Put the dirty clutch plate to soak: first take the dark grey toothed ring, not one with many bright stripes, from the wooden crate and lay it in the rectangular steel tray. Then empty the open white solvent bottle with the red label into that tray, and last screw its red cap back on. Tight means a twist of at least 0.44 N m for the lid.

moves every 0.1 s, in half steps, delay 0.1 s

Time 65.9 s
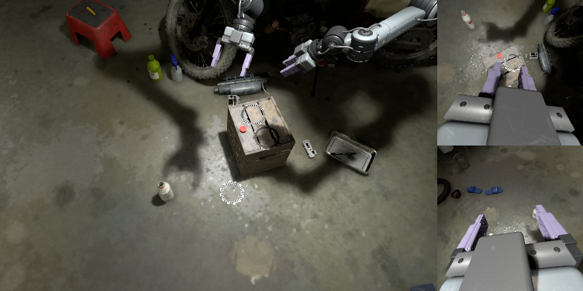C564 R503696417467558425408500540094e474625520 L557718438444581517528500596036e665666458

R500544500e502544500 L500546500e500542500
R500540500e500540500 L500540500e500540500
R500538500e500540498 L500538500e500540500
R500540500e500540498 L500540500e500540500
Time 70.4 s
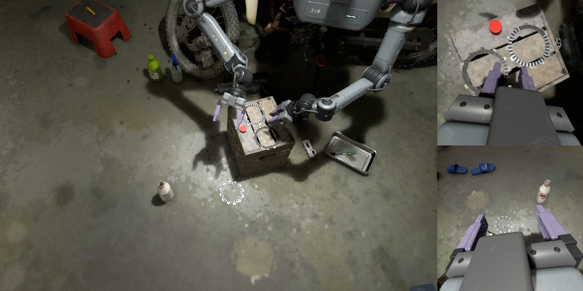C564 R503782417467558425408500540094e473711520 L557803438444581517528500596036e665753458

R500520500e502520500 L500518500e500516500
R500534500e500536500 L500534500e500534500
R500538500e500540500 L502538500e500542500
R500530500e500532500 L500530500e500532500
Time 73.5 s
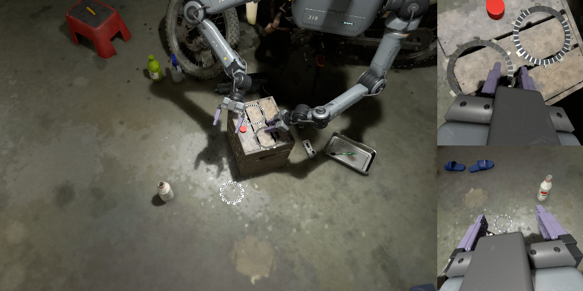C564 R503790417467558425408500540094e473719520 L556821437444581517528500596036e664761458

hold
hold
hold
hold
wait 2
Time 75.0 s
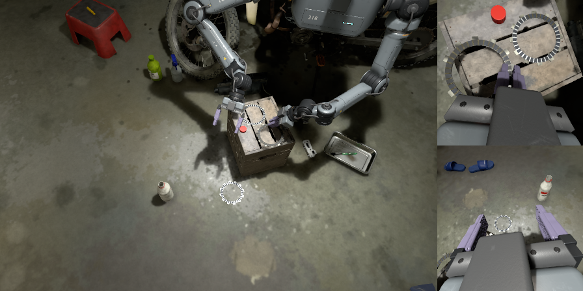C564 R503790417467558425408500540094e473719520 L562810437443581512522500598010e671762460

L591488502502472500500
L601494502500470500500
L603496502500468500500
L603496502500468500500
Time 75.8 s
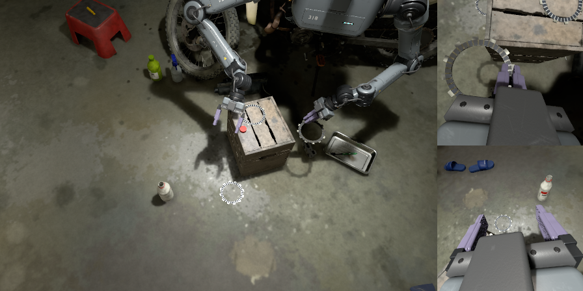C564 R503790417467558425408500540094e473719520 L609809438444581484471499596010e713754488

L588540499498468500500
L582554499500466500500
L576568498500466500500
L574576498498466499500
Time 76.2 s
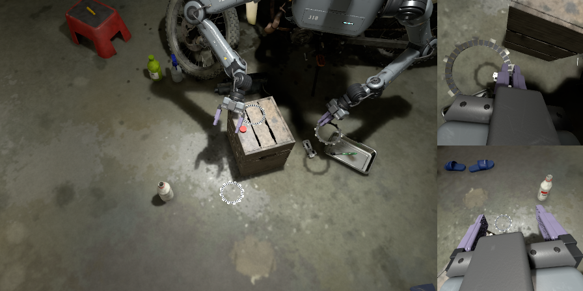C564 R504790417467558425408500540094e473719520 L625820438448581472451499587010e723745502

L574576500498466499500
L577576502500466500500
L576576500500468500500
L574576500500468500500
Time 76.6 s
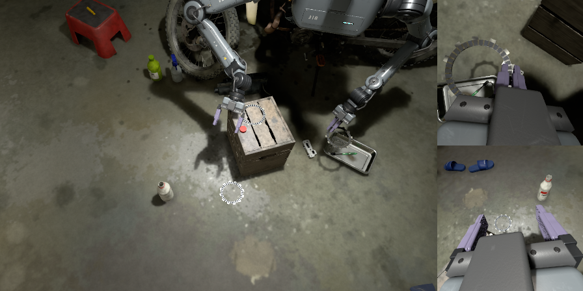C564 R503790417467558425408500540094e473719520 L642837439457581460431499572010e723743511

L574576500500466498500
L574576500500466498500
L575576502500468500500
L572576501500468500500
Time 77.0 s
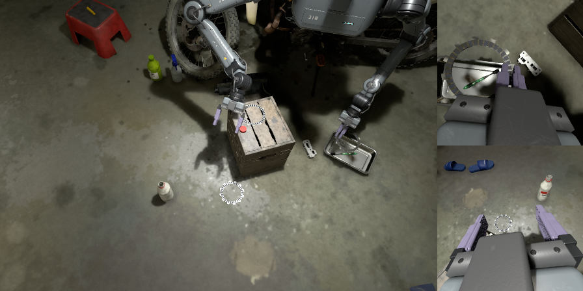C564 R503790417467558425408500540094e473719520 L659854439469581450415500553010e717745516

L566574502502470500500
L554572501500478500500
L537570499500484498500
L520562499501490498500
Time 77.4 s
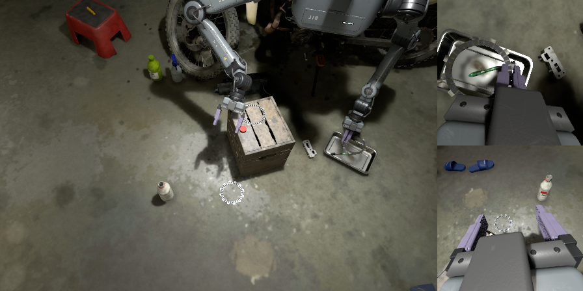C564 R504790417467558425408500540094e473719520 L671870439478581445407500537010e708751515

L506552501
L502538501500498500500
L500522502
L502510501
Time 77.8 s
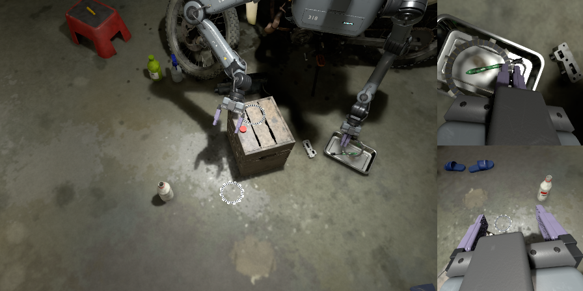C564 R503790417467558425408500540094e473719520 L672879439480581445406500534010e703756511

hold
hold
hold
L499510494
L497522488
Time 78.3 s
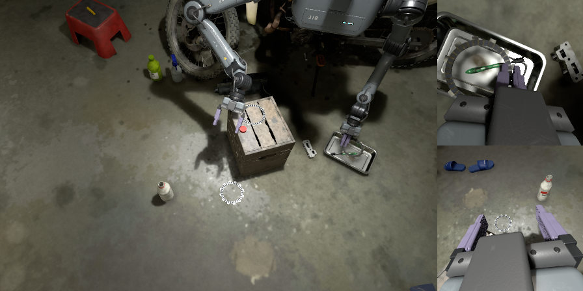C564 R503790417467558425408500540094e473719520 L672880439480581445406500535010e702756510

L497536486
L500546490
L501542494
L500530500
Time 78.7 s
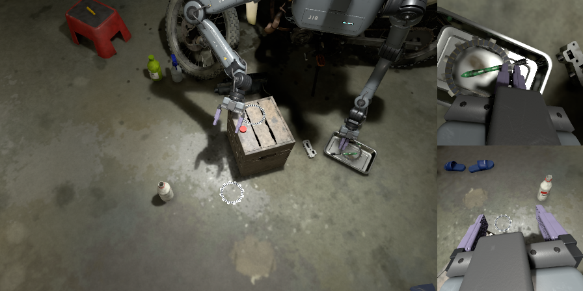C564 R503790417467558425408500540094e473719520 L672888437480581445406500535010e695761502

L500516502
hold
hold
hold
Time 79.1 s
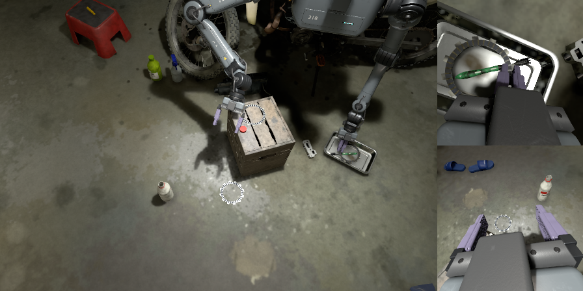C564 R503790417467558425408500540094e473719520 L672890437480581445406500534010e693762500

hold
L500504500
L500508502
L500510500
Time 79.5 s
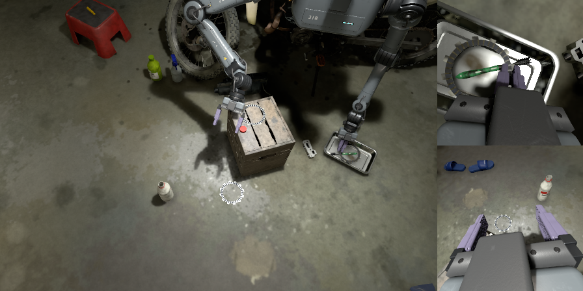C564 R503790417467558425408500540094e473719520 L672891437480581445406500535010e692762499

L500510500
L500510500
L500510500
L500510502502502500500
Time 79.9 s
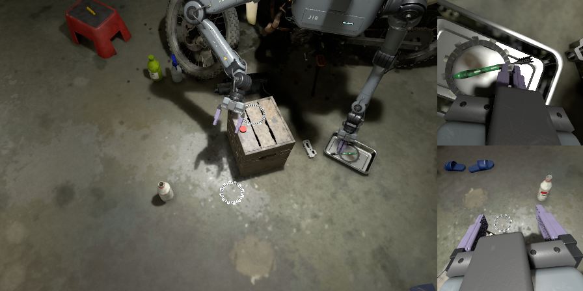C564 R503790417467558425408500540094e473719520 L672893437480581445406500535010e690763496

L500500500500500500500
hold
L500498500500500500500
L500500500
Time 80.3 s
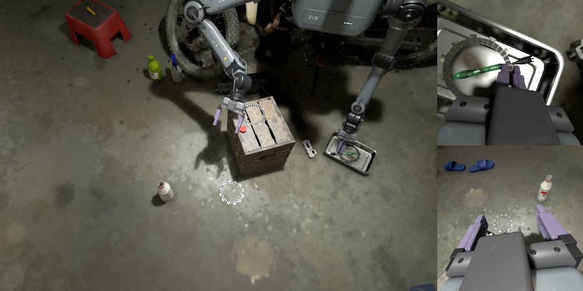C564 R503790417467558425408500540094e473719520 L672893437480581445406500535010e690763496

hold
hold
L500500500500500500515
hold
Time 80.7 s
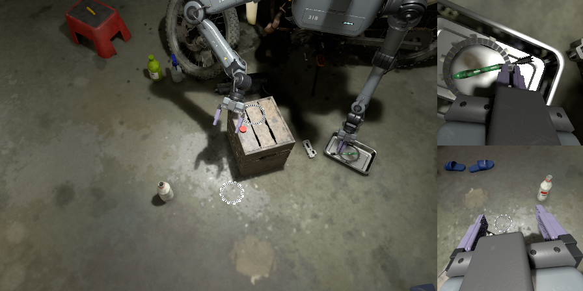C564 R503790417467558425408500540094e473719520 L672893437480581445406500535010e690763496

hold
hold
hold
L500494500
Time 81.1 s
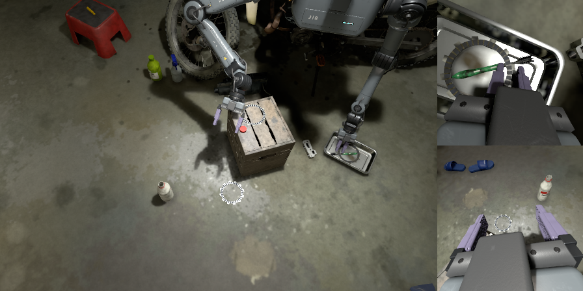C564 R503790417467558425408500540094e473719520 L672894437480581445406500535025e690763496

L500484500
L500470500
L500454502
L501436496
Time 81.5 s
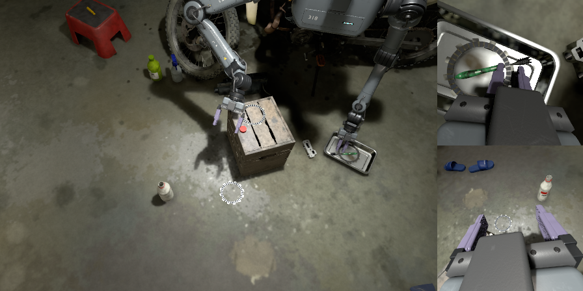C564 R503790417467558425408500540094e473719520 L672887437480581445406500535025e696760503

L497422488496498501500
L491412480494496501500
L485406471492494502500
L481404465490492502500
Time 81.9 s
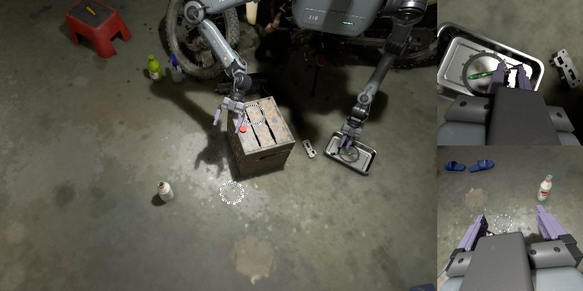C564 R504790417467558425408500540094e473719520 L670868433481579442405501532025e706753514

L478402462489490505500
L480402460489490505500
L482402459488490503500
L482400459488490503500
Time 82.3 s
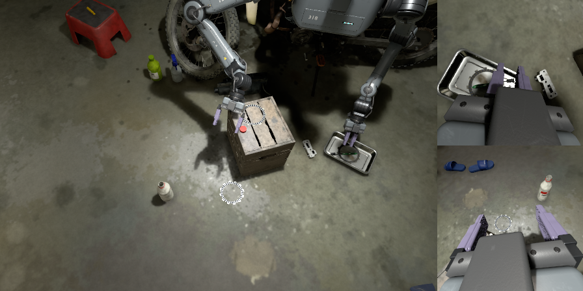C564 R503790417467558425408500540094e473719520 L666849426483575436404500526025e710748521

L480400462488490503500
L480402462490490502500e505490513
L480402462488490503500
L480402460488492503500
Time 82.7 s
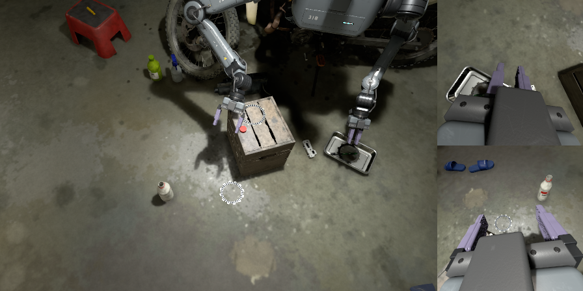C564 R503790417467558425408500540094e473719520 L662824417487568428402500518025e710745524

L480404460490492502500
L477404456488490503500
L474408453488490503500
L474416453490492500500
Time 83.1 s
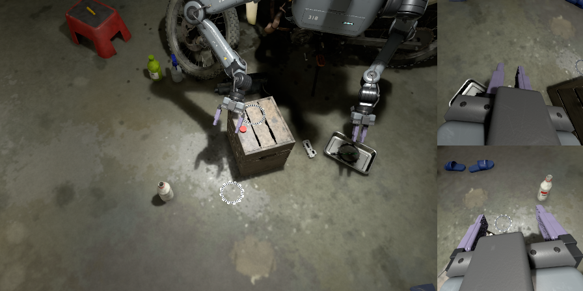C564 R504790417467558425408500540094e473719520 L657803407491562422401500511025e706748525

L477428456492492500500
L482446467494494501500
L488462478494496501500
L495480487
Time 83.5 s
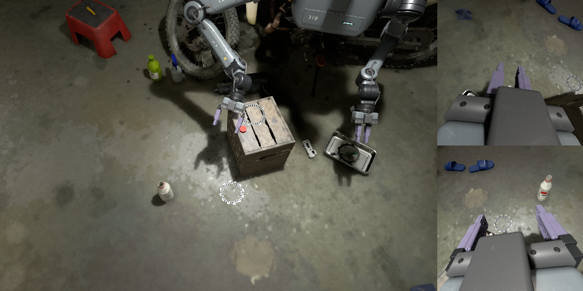C564 R503790417467558425408500540094e473719520 L653791400494559419400500507025e699753522

L499494496
hold
L500500500
hold
B501496497
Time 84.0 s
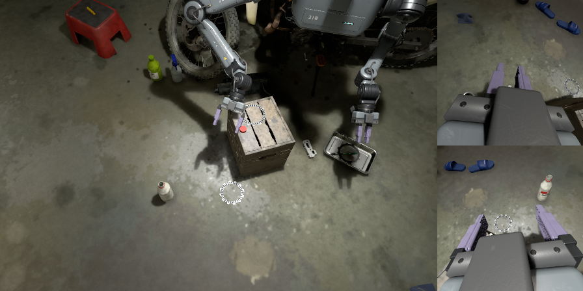C564 R503790417467558425408500540094e473719520 L653790399494558418400500507025e698753522

B503484490
B505469480
B506456471
B507447466
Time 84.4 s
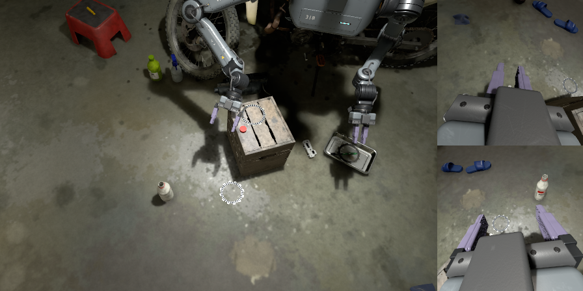C564 R493790422464558427410500544094e462719529 L642789398491558419401500511025e687753518

B508444463
B508446464
B507452468
B506463476
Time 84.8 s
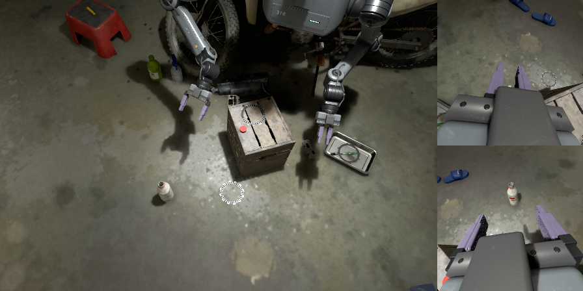C564 R456789440456558431415499553094e441719548 L601790399482558420402499522025e663753512

B504477485
B502491494
B504498496
B511497493
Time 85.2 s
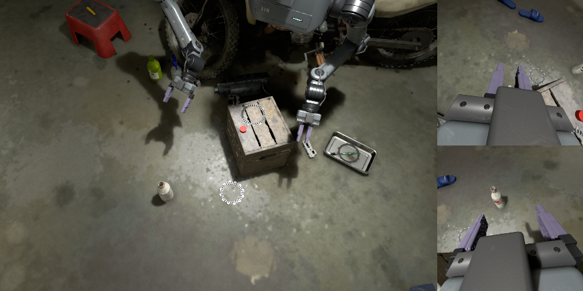C564 R445790447453558433418500557094e436719553 L588790400479558421403500526025e656753511

B519493488
B527488483
B535484477
B542481473
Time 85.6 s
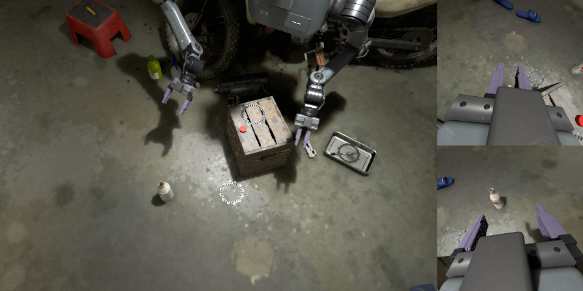C564 R437790445451558435420500560094e429719551 L578790392476558422404500530025e647753498

B547479470
B551477467
B555475463
B558473461
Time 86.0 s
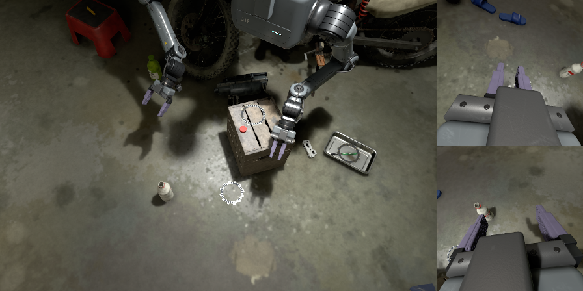C564 R409790443444558441427500569094e415719550 L543790375467558425408500540025e626753475

B561472460
B563472459
B563471458
B563471458
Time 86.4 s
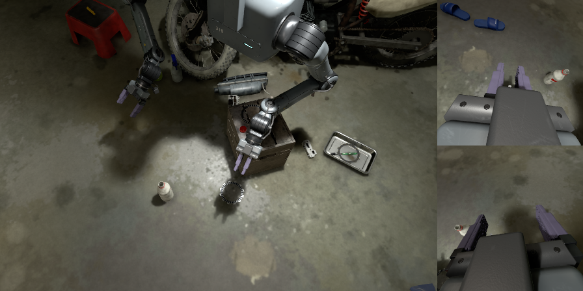C564 R376790444437558448437500577094e397719550 L501790360458558430414500551025e597753449

B561472459
B559473461
B556474463
B552477466
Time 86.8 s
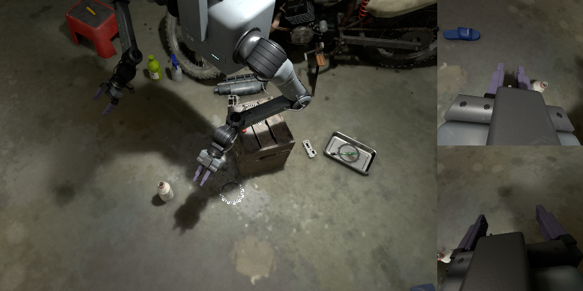C564 R350790449432558455445500584094e379719552 L465790352451558435420500560025e566753428

B547479469
B541482473
B535485477
B529488481
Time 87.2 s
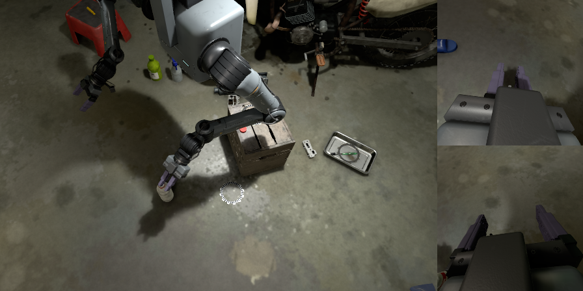C564 R328790455428557462453500588094e368719555 L433790348445557440426500567025e543753415

B522490486
B514494491
B506497496
hold
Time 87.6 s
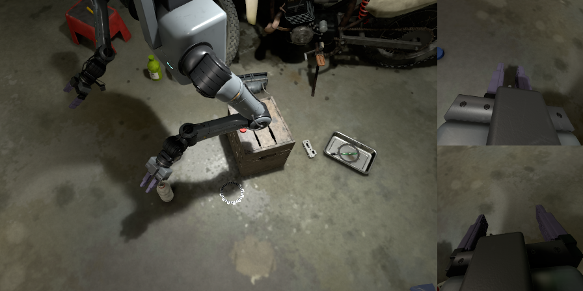C564 R318789459426557465456500590094e363719556 L419790347443557442429500570025e535753411

hold
hold
hold
hold
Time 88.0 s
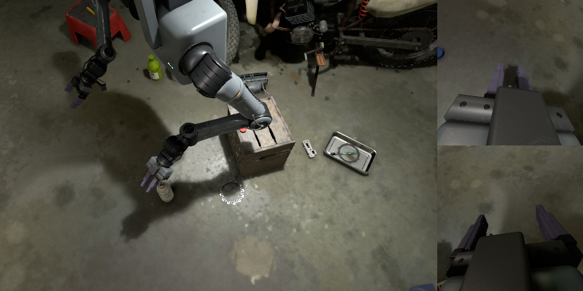C564 R320790459426558465456500590094e364719556 L421790348443558442429500570025e535753411

L502508508500500500540
L513522518500502500540
L524538531500504500540
L529552542500506500540
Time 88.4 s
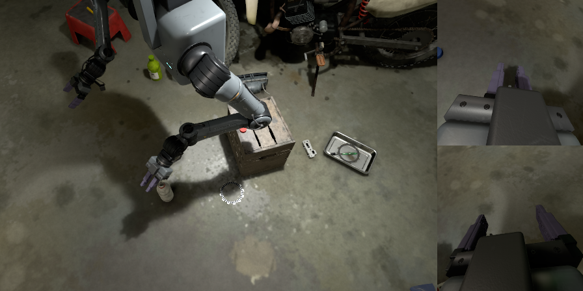C564 R319790459426558465457500590094e363719556 L423794351442558443430500571025e538751413

L533566552500506500540
L535574559500508500540
L538576563500508500540
L540576562500508500529
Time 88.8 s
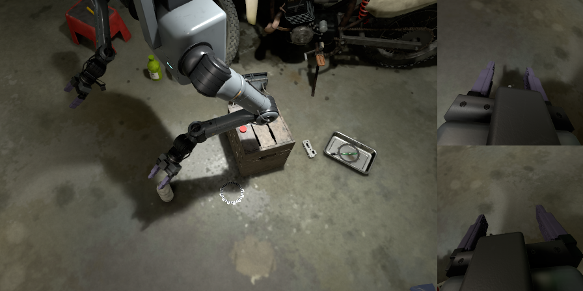C564 R319790459426558465457500590094e363719556 L429808362439558445433500574072e544746416

L540578564500508500500
L540578562500508500500
L537578559500508500500
L534578555500508500500
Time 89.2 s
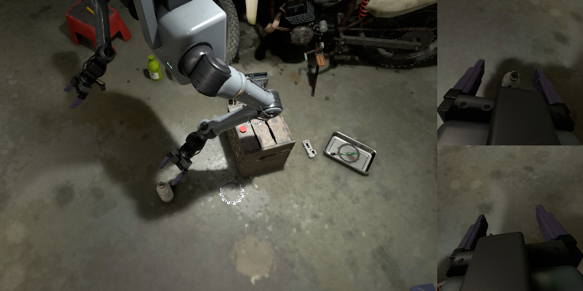C564 R319790459426558465457500590094e363719556 L438825376436557449438500578094e545744420

L525582545500506500500
L516586531500504500500
L506588515
L497592503
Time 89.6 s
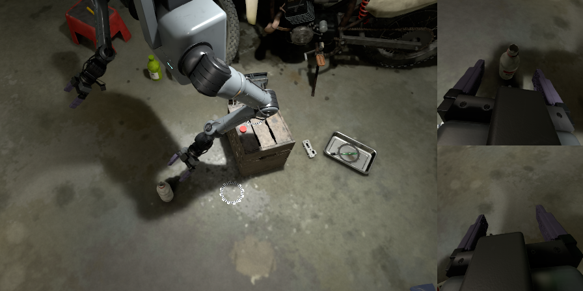C564 R319790459426558465457500590094e363719556 L443843385434557451441500581094e538749421

L490594494
L488594493
L490586494
L493572496
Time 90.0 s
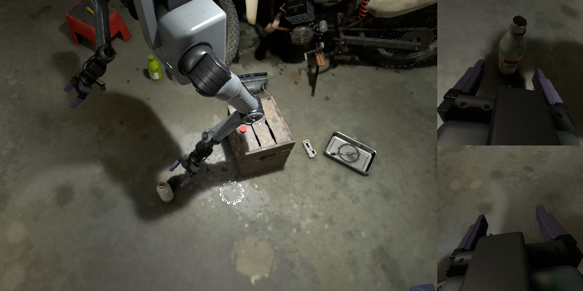C564 R319790459426558465457500590094e363719556 L441864384433556451441500581094e522758420

L497554497
L500534498
L502516500
hold
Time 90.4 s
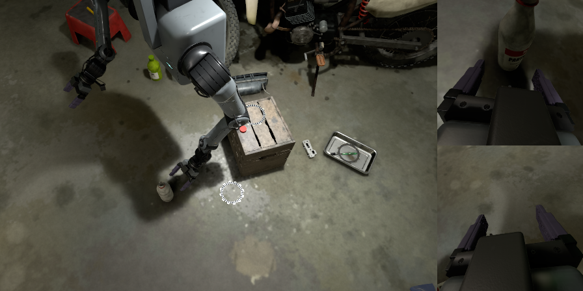C564 R319790459426558465457500590094e363719556 L440874383434557451441500581094e513762418

hold
hold
L500500500500502500500
hold
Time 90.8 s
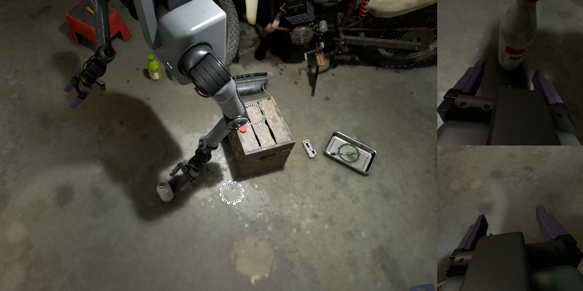C564 R319790459426558465457500590094e363719556 L440874383434557452441500581094e514762418

L497502497
L490506492
L477512483
L463516474
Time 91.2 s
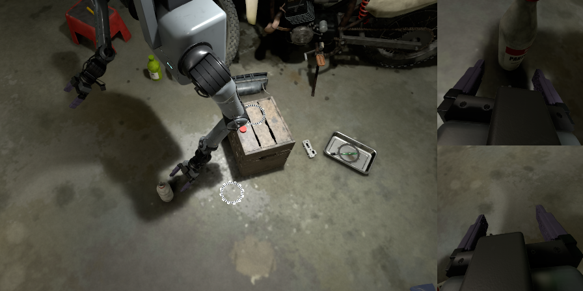C564 R319790459426558465457500590094e363719556 L438876381433557452442500581094e510763417

L453516468
L448516463
L451514467
L458510471501500498500
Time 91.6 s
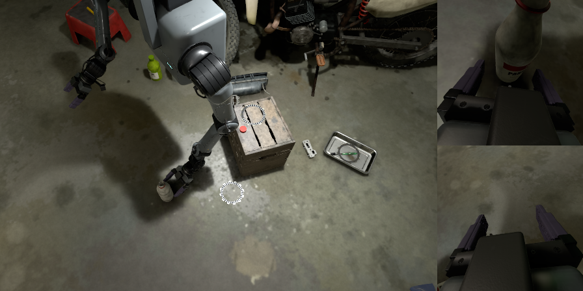C564 R319790459426558465457500590094e363719556 L429879375433557452442500581094e498766411

L471506480
L483502488
L493502496
L498500499
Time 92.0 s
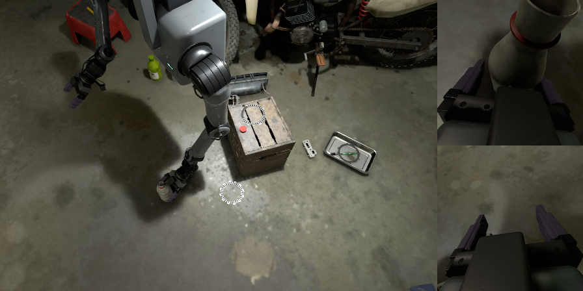C564 R319790459426558465457500590094e363719556 L423880370434558452442500581094e494766409

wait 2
L500500500500500500460
L500500500500500500460
L500500500500500500460
hold
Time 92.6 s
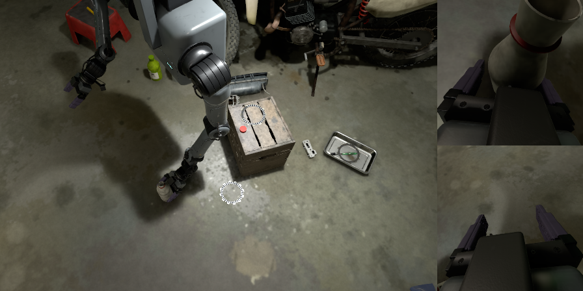C564 R319790459426558465457500590094e363719556 L423880370434558452442500581094e494766409

hold
L500500500500500500460
L502500500500500500490
L502500500500500500490
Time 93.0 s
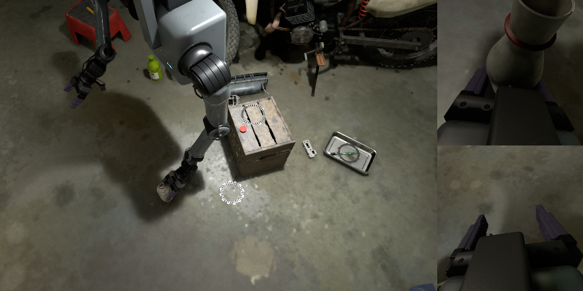C564 R319790459426558465457500590094e363719556 L423880371434558452442500581070e494766409

L500498498500500500490
L500492498500500500490
L500482500
L502468500
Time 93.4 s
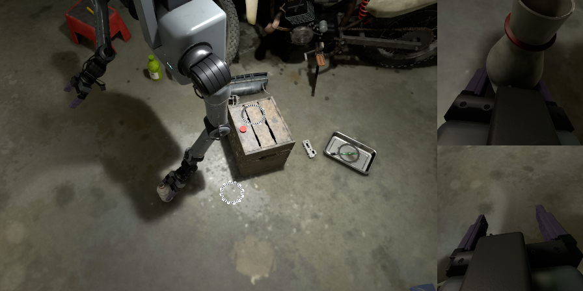C564 R319790459426558465456500590094e363719556 L422878370434558452442500581070e497766410

L503452495499500502500
L502436491
L501422485e580482497
L497412480e578478491
